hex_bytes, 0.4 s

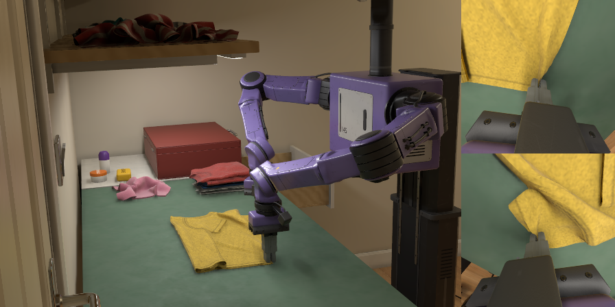R 75 604 1749, 0 100 0, -95 0 32, 2. L 79 603 1429, 1 100 1, 97 -1 24, 3. Base. Camera 1398, -1 22 97, 100 4 0

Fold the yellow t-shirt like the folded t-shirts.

77B7347A97F2817816FFF800800800800800800F20800800800
